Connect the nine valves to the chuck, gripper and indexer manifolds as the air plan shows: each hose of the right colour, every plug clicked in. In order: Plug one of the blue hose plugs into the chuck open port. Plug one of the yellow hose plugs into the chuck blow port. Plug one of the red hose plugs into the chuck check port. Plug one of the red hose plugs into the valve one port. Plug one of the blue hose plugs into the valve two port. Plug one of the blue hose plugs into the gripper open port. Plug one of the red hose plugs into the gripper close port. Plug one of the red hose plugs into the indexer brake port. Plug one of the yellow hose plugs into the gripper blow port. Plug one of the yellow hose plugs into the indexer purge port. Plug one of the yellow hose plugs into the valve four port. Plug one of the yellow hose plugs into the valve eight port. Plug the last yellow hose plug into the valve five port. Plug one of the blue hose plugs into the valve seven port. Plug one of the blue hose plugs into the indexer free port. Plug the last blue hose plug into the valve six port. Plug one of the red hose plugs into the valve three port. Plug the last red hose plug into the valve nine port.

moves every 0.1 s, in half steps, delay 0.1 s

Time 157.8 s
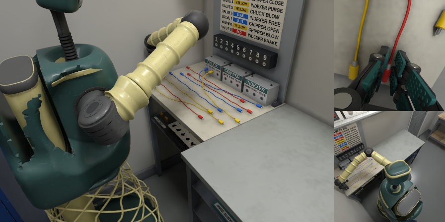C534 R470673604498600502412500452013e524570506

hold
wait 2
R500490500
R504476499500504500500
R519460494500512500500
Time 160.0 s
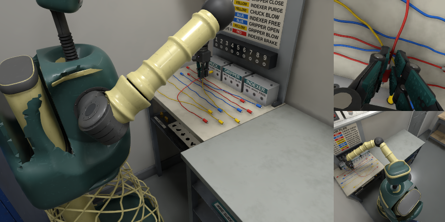C534 R542663582502600502449500586012e541552473

R526508502
R511504503
hold
hold
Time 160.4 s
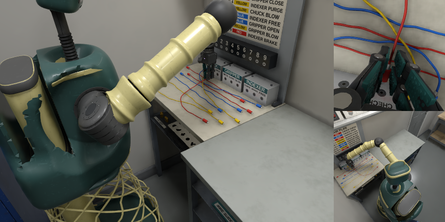C534 R549665581503600501451500587012e543555472

hold
R505500509
R514502517
R516502518
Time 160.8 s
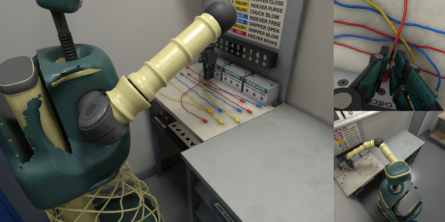C534 R550665583503600501451500587012e543555473

R516500512
R515498508
R513498506501500497500
R511500507
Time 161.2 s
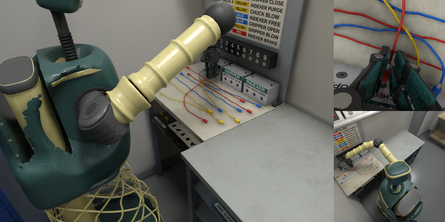C534 R554666585503600502451500587012e543558475

R513498508e507512502
R516498510e507512502
R516498512
R514498510
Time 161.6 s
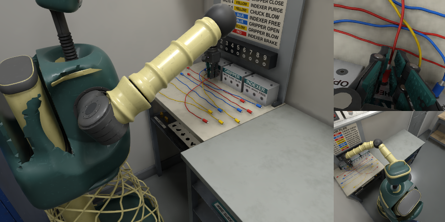C534 R555666586503600501451501587012e544560476

hold
hold
R501498502
R496498499
R496498499502500499500
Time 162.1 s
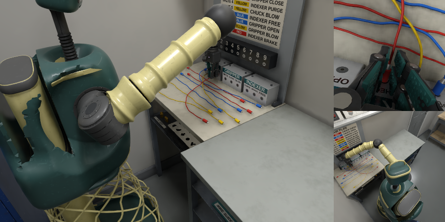C534 R556666586503600501451501587012e544560476

hold
hold
R498498501500500500512
hold
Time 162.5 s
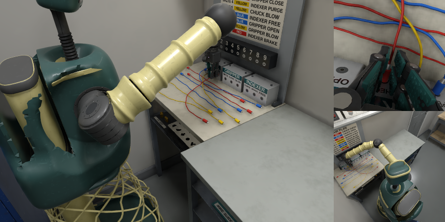C534 R556666586503600502451500587012e544559476

hold
R500500500
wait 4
R500488500
R499472498
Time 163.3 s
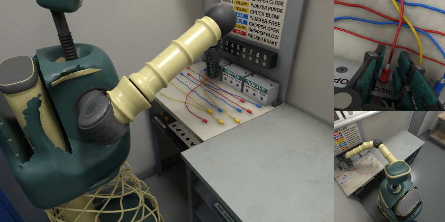C534 R556666586503600502451500587024e543559476

R496458489
R490450474e498466467
R483448447e503454444
R476454419e505442423
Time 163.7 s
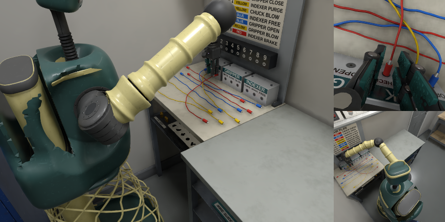C534 R555658584503600502451500587024e543554472

R470460400500502500500e503438411
R466468393498508501505e500440408
R466476389499526503500e490438411
R466484387499548503513e477434417
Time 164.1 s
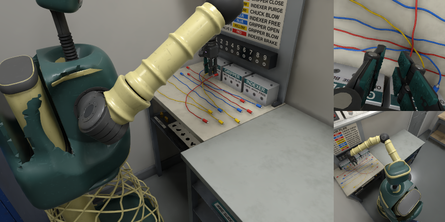C534 R549649564504600502454500589024e543541454

R465490385499564503500e467434424
R464494390497572503507e462434433
R467498391497578505500e455436439
R468504393499580504507e450438443
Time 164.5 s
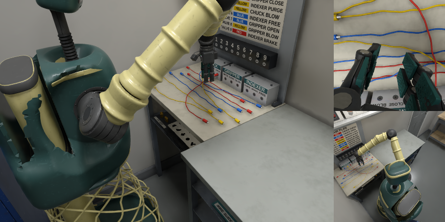C534 R541647540504600501495499600045e537526437

R470508392499580503500e447442448
R470514392499578503506e445444455
R470520392501574502500e444448457
R472524393501568502500e446454463
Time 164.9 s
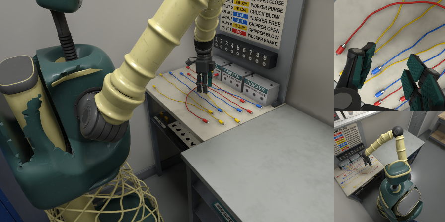C534 R535648517502600500551499586059e525513425

R477528402499554503500e455466470
R484530417499538503500e470478478
R493528439498518501500e487490485
R500522462
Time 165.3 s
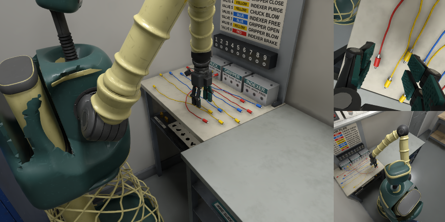C534 R530654496500600501581499558058e516506418

R501512483498500501500
hold
hold
R497514499500498500466
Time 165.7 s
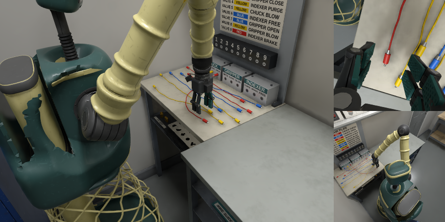C534 R530657491500600500583500556058e516506417

R497528499
R497542499500496500500
R498550501499494498500e517516545
R498548501e515516546
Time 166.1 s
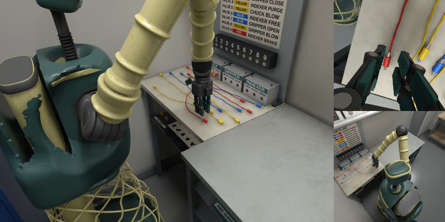C534 R529664490500600500581500558024e518508425

R498538501500498500500e510512539
R499528498e507508529
R500520500
R500512500
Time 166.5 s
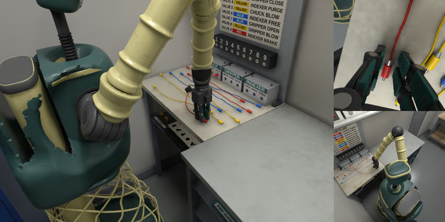C534 R529672490500600500580500560024e520510431

R500506500
hold
R500504500500500500476
hold
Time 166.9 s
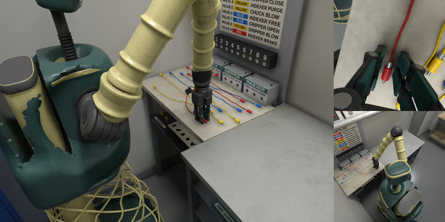C534 R529673490500600500580500560024e521511431

hold
hold
hold
hold
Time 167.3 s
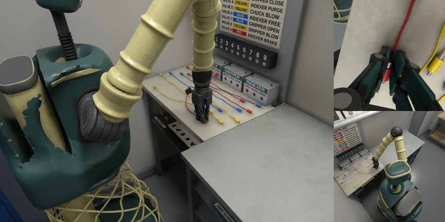C534 R529673490500600500580500560012e521511431

R501490502
R499474504499498498500
R499456511499492498500e492488461
R501444523500488500500
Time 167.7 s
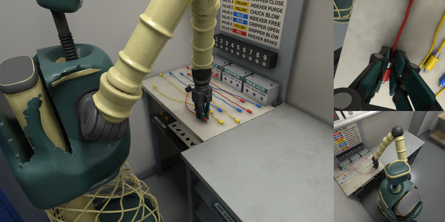C534 R529668492501600500579499562012e519509427

R509438548501480502500
R513438574500472500500
R512446591498466501500e526520502
R512450597498460501500e534528514
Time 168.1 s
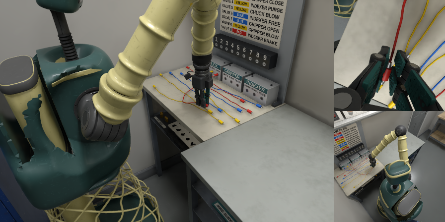C534 R531655505501600499565500576012e522510423

R515456600501458502500e535530524
R516460602503456501500e534532535
R514462603502454499500e534536541
R512464603500452500500e532536547
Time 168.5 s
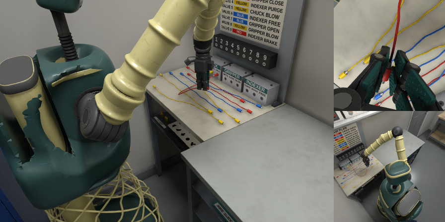C534 R534647524500600500541500591012e527515428

R514466603500450500500e530540553
R517468604502450499500e527540557
R517468606502452499500e524540562
R515468605502454499500e519542565
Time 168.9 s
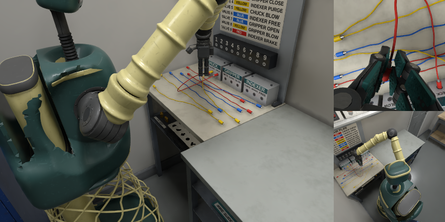C534 R538638549500600499501501600012e535526443

R515470605500456500500e514542569
R517470604500458500500e509544573
R517470606502460499500e503542575
R519472603502462499500e498544578
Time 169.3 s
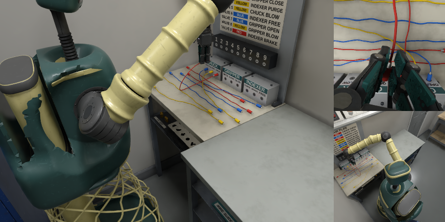C534 R541632569500600499473501596012e537533454

R520474601501468497500e494544580
R522476596501474497500
R523482583502484499500
R521488565
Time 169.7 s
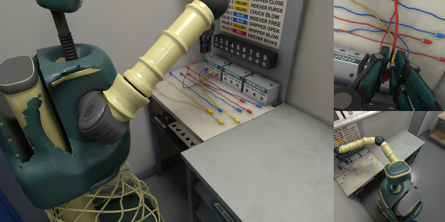C534 R547626592500600499451501587012e534545475

R517494541
R514498523
R507500510
R503500503
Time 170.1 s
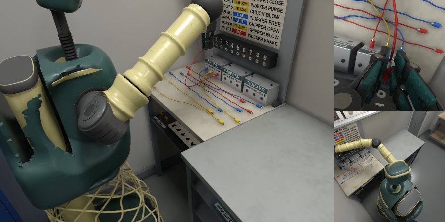C534 R549625598500600500451500587012e533548481

hold
hold
hold
R509502508
R518504517
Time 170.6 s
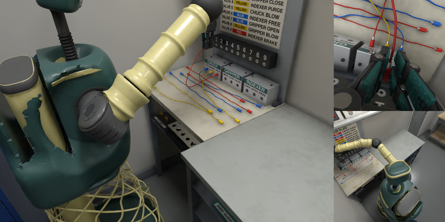C534 R550625598500600500451500587012e533548481

R518504517e501520516
R516500512e503516510
R514498506
R513498506
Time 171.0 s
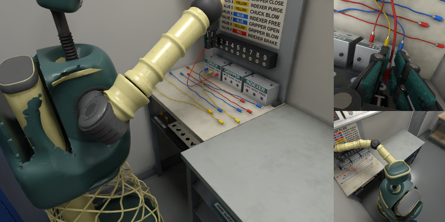C534 R554626602500600500451500587012e533552485

R511500509
R511500509
R517498507
R518498509
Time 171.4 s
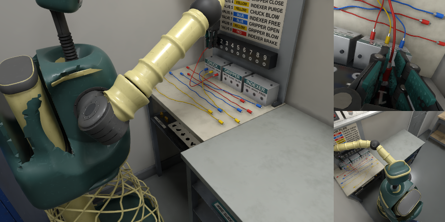C534 R555626603499600499451500587012e532554486

R515498508
hold
hold
hold
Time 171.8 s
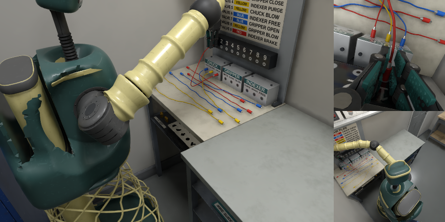C534 R557626603499600499451500587012e532554487

hold
R503498501
R497500499
R497500497501500497500
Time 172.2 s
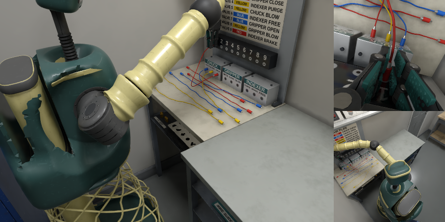C534 R557626603500600500451500587012e532554487

hold
hold
R497498499500500500512
R500500500
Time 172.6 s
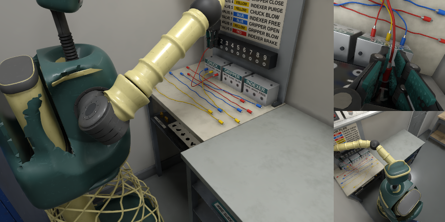C534 R556626603501600500451500587015e532553486

hold
R500500500
hold
hold
hold
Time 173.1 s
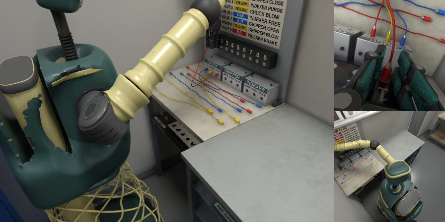C534 R557626603501600500451500587024e532553486

hold
R500486500
R499472498
R498462486e501482483
R498462467e508474466
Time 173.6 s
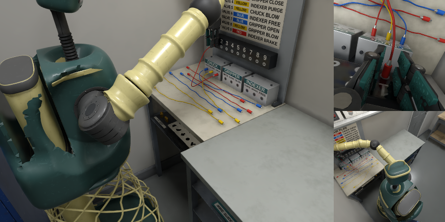C534 R556622603501600501451500587024e532551485

R504472436e520462437
R510484408e530456411
R515500390e535460394
R519510383500506500505e534466390
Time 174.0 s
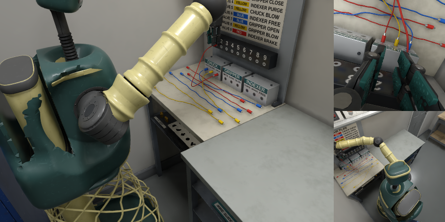C534 R557618591501600501451500587024e536544473

R525522383498524501500e527470395
R530526383498546501512e519470402
R533532388499562503500e509470411
R537538392501572502507e503472419
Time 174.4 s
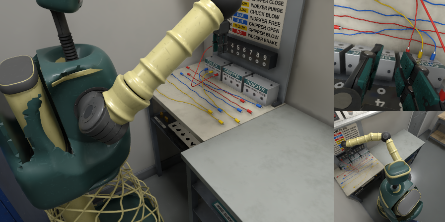C534 R563622566502600501467500594037e541537450

R540544397501578502500e498474429
R542546401498582501507e496476440
R543548406498582501500e494482449
R548552409500580500506e494484456
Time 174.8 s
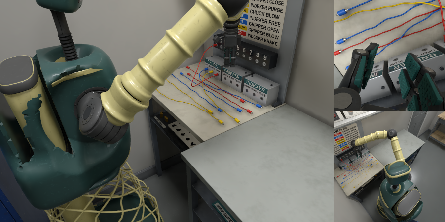C534 R572632540501600500531500595051e541530431

R553558409500576500500e497490463
R554560413500570500500e502496468
R549560425500554500500e508506474
R545554437500538500500e510512480
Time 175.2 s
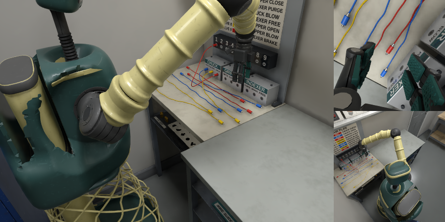C534 R582643523501600500573500569058e541529425

R533542454500520500500e512514484
R522528472
R511512488
hold
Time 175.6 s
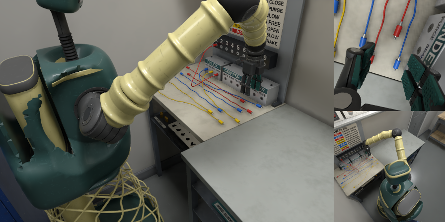C534 R590653513500600501584500554058e544532421

R498500501
hold
R500502500499500498463
R508514499503500495500
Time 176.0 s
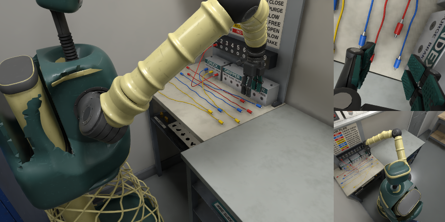C534 R590653512500600500584500555058e544532421

R514528498505498490500
R518546498510498484500
R517554501513500481500e501502510
R514550504508500487500e506510513
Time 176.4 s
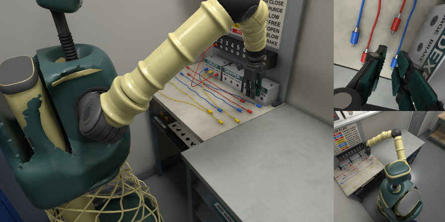C534 R594661512509599505583489555021e544533423

R514540506504500494500
R515532508
R513526506
R508520504
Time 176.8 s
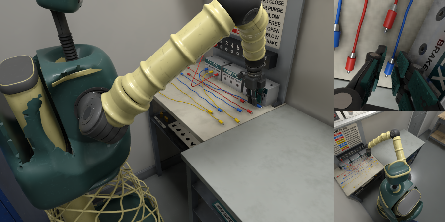C534 R596669513513599508582485554021e546535426

R503516503
R499512503
R498508501
hold
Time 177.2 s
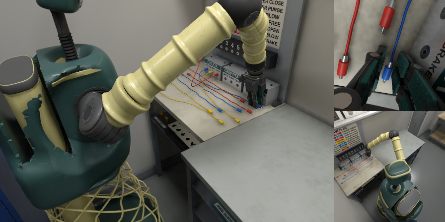C534 R598673514513599508583484554021e547537428

hold
R500504500500500500480
hold
hold
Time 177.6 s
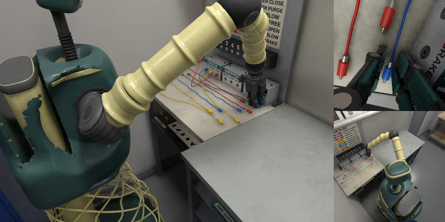C534 R598673514513599509582484554021e547537428

hold
hold
hold
R498488501
R496472501e494488489
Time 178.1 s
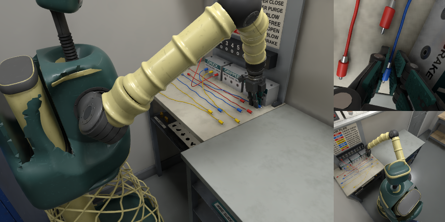C534 R598673514513599509582484554012e547537428

R490452507e487478485
R478438516e479470492
R459432534e468462506
R441432553e464460520
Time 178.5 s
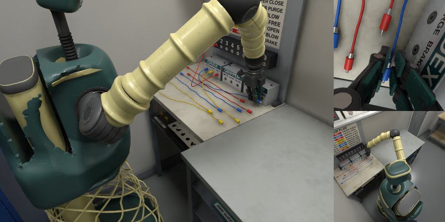C534 R595664515513599509582484554012e544533426

R430438564498494501500e466466530
R428444571498486501500e472476530
R430450577497466503500e490494522
R433452580496446506500e509514516
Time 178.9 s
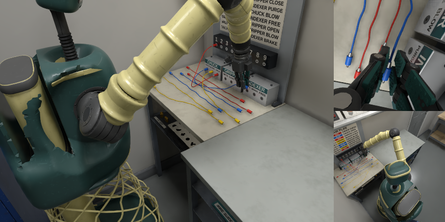C534 R581650528513599508580484558012e537525431

R436456583494432506500e523528518
R440460587494424506500
R445462589494418506500
R449462590491418505500e520542555
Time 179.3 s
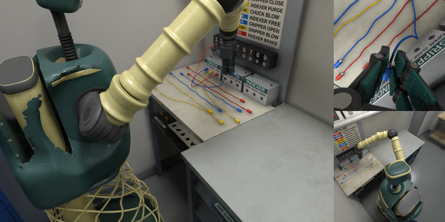C534 R566639548504600508537491592012e541531439

R454462592492418502500e515542567
R458464598492420501500e504540578
R465466601493428498500e495538588
R472468602493438498500e487536590
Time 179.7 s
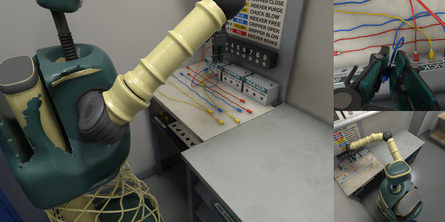C534 R557632566500600503485497599012e542538451

R484474587496456499500e484530581
R497482570499474498500e485526566
R507490548501488497500
R509496529
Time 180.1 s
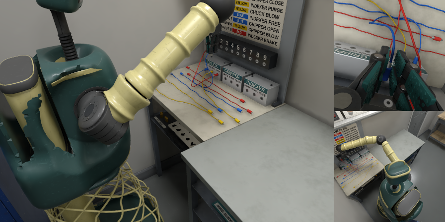C534 R554626585500600499452501588012e539545468

R506498513
hold
hold
hold
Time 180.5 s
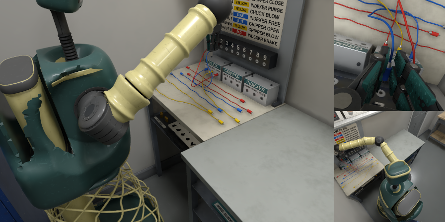C534 R555625589501600500451501587012e538546472

R511502509
R520502517501500502500
R520502517
R516500512
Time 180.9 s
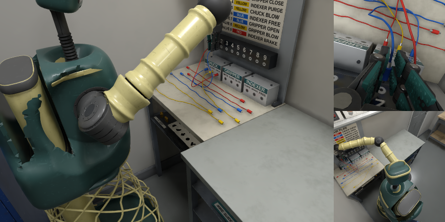C534 R557626590500600500451500587012e538548473

R513498508
R511498507
R511500507
R515500508
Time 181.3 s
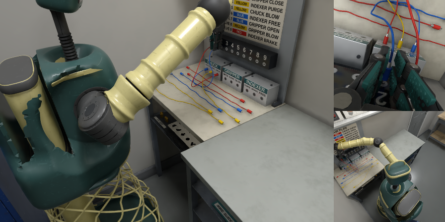C534 R560626592499600500451500587012e538550476

R518500509
R518502509
R516502510
Re504506501
